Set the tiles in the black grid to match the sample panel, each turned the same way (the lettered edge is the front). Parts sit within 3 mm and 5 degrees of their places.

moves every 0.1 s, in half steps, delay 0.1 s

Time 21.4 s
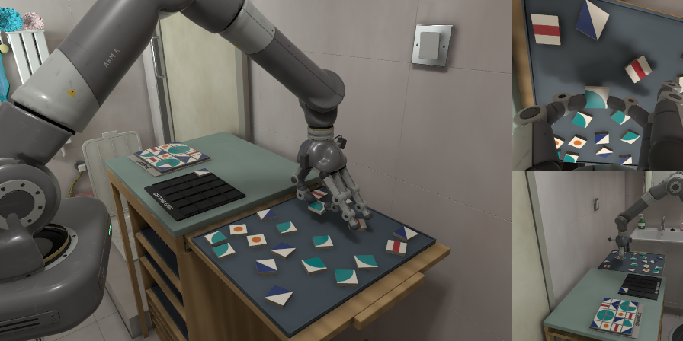C524 R532609455503600498574497433032t500470658i530613667m500525660r470618663e457485415

R438484543500464502500
R436496546498462501500r500497502
R437500549498462500500r500497502
R435500548500464500500
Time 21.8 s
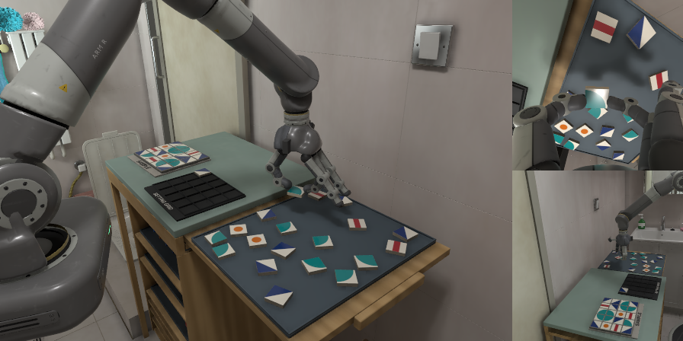C524 R518606465503600498590496457032t500470658i530614666m500525660r470615665e451481415

R436498546501464502500
R436500544500462502500
R436500546500462500500
R435500548500462500500
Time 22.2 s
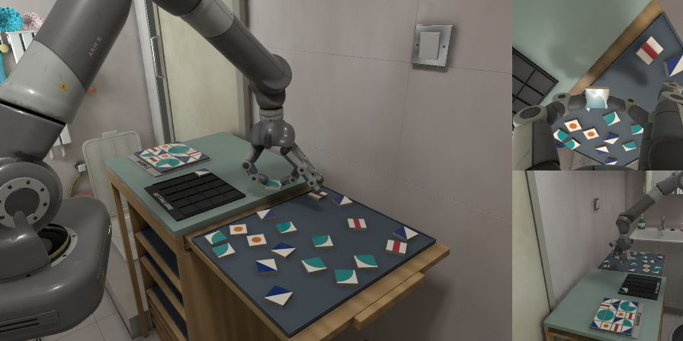C524 R504606476503600499599497485032t500470658i530614666m500525660r470613666e446479417

R434498546500462502500
R436500546500464502500
R436500546502464500500
R436500546502462500500
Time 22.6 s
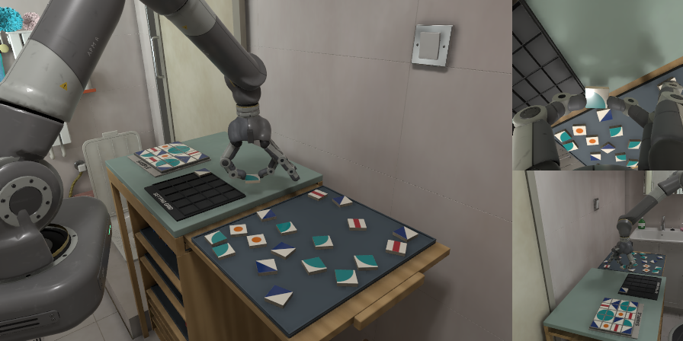C524 R489606486503600500599497514032t500470658i530614666m500525660r470613666e442479419

R436500546500462500500
R436500546500464500500
R433500548500464500500
R433500548500464500500
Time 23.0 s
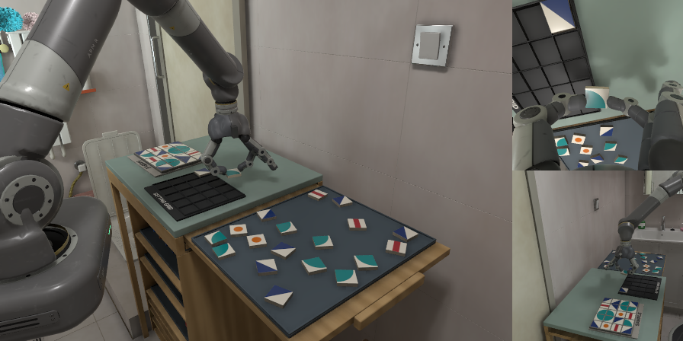C524 R474606497503600501591497542032t500470658i530614666m500525660r470613666e439480423

R435506548502470500500
R442518544502484500500
R455522533500494500500
R475524517500498500500
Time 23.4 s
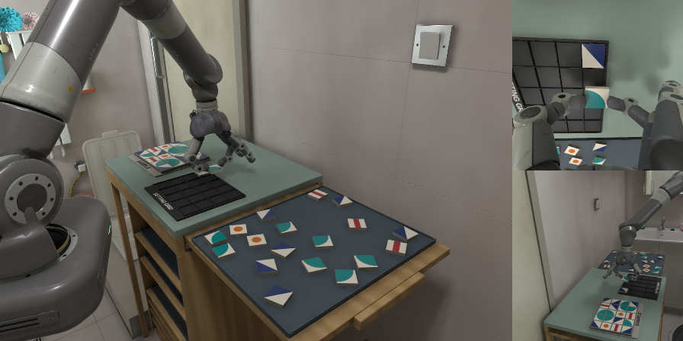C524 R461609507503600502581497558032t500470658i530614666m500525660r470613666e435484428

R490518506
hold
hold
R500500498
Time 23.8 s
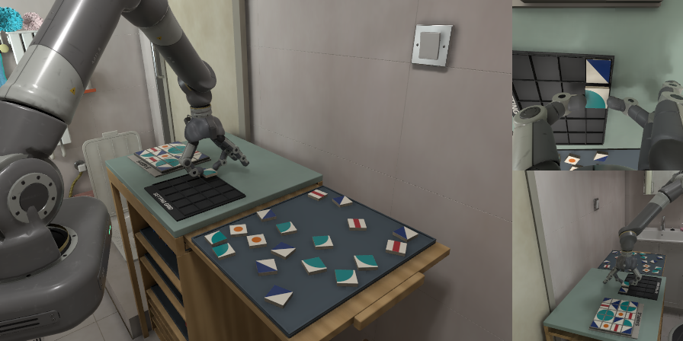C524 R458612508503600502581497558032t500470658i530614666m500525660r470613666e435485430

hold
hold
hold
R502506500
R502512500
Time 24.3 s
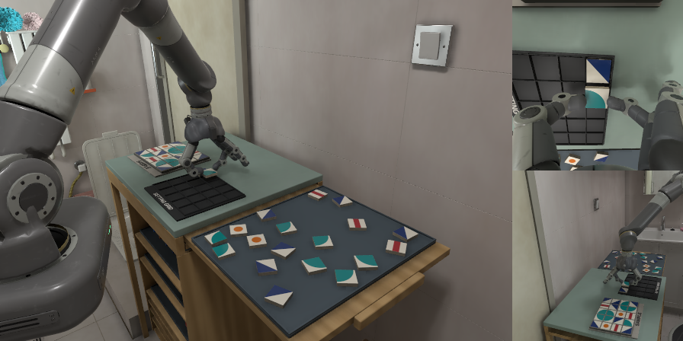C524 R459612508503600502581497558032t500470658i530614666m500525660r470613666e436485430

R502514500
R500512500
hold
hold
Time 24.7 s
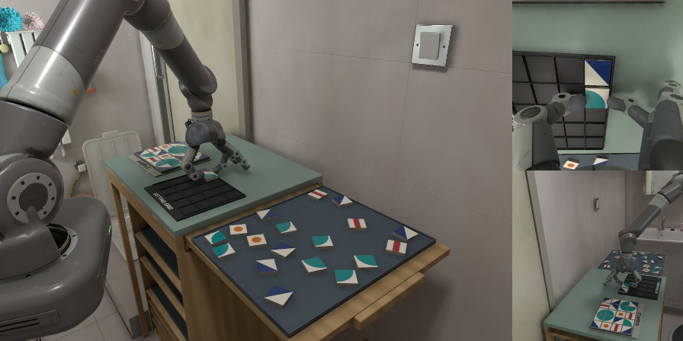C524 R459615509503600502581497558032t500470658i530614666m500525660r470613666e436486431

hold
hold
R500502500i500503498m500498499
Rt500501500i500501499m500499500
R500502498t500499500i500499500m500501500
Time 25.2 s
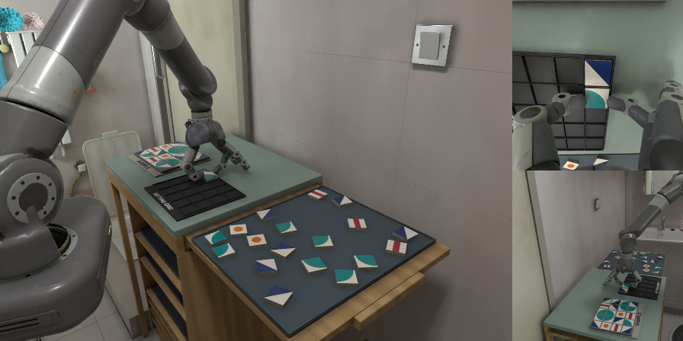C524 R459615509503600502581497558032t500470658i530615665m500525660r470613666e436486431

R500496498t500497500i500499501m500502500
R503480495t500496500m500504500
R511464486i500504497m500506500r500505497
R532460462500504500500i500507495m500504500r500508494
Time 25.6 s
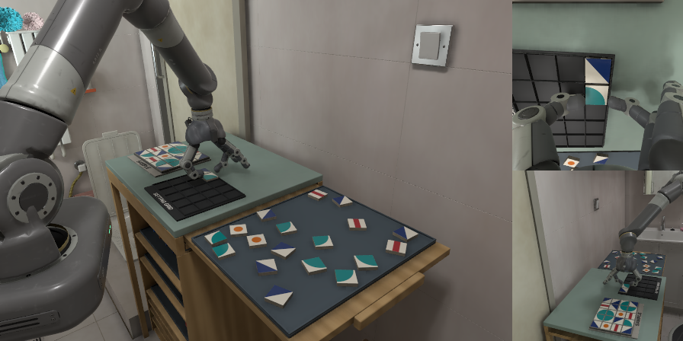C524 R460611507503600502581496558038t500467658i530615665m500529661r470615665e436484428

R551464440498508500500i500506495r500508494
R563478426498510501500i500506495r500505495
R566492421500512502500i500505495
R568500422500512500500t500501500r500505496
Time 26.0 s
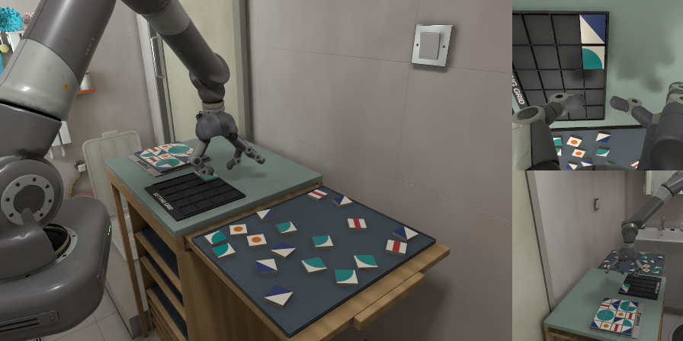C524 R473606492503600502585497552042t500466658i530623659m500531661r470620661e439477418

R566500421500512500500t500501500i500502498
R566500419498512500500i500503497
R568500420498512500500i500503497r500504496
R568500420500512500500i500505496
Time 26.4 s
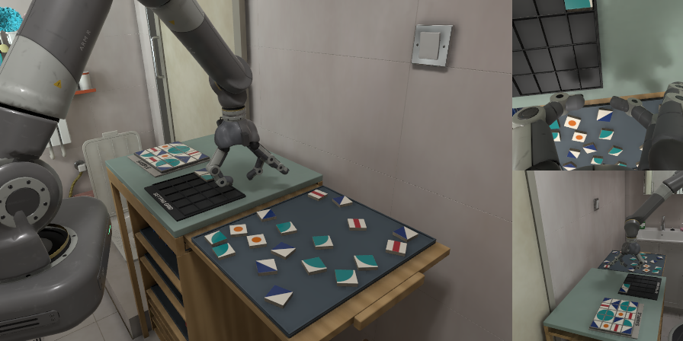C524 R488606474503600501590497544041t500467658i530620662m500531661r470623659e443474410

R566500419500512500500r500503497
R566500419500512500500i500505496r500504496
R566502421498512500500i500504496
R565512425498512500500i500502498
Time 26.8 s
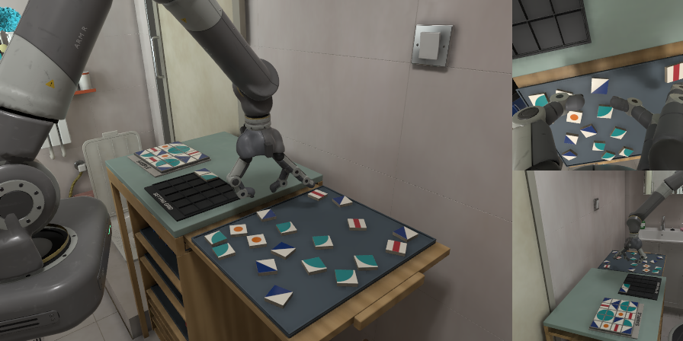C524 R503606456503600501593497535041t500467658i530624658m500531661r470622660e448472403

R560528430500510500500
R543544449500506500500
R524552469
R511544488
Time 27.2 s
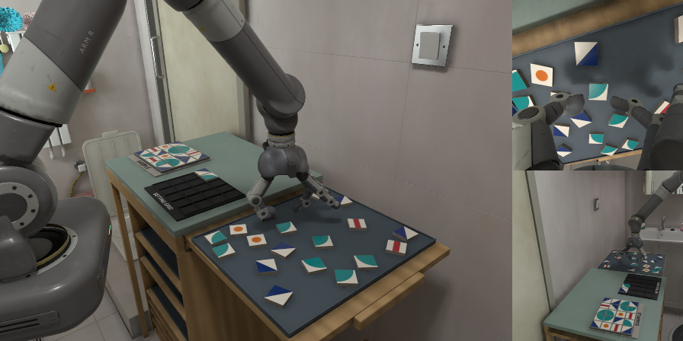C524 R513615444503600501595497531041t500467658i530625657m500531661r470622660e455476401

R503530497
R500514500
hold
hold
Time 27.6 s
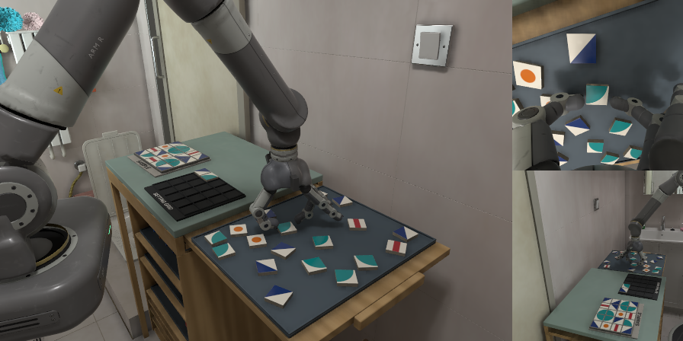C524 R513619444503600501595497531041t500467658i530625657m500531661r470622660e457478403

hold
R500504500
R500510500
R500512500
R500508500
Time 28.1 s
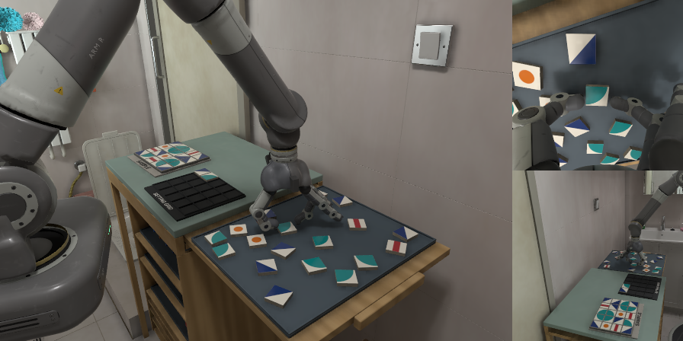C524 R513621444503600501595497531041t500467658i530625657m500531661r470622660e458479403

R500504500
hold
hold
Rt500505500m500495499r500503497
Rt500506500
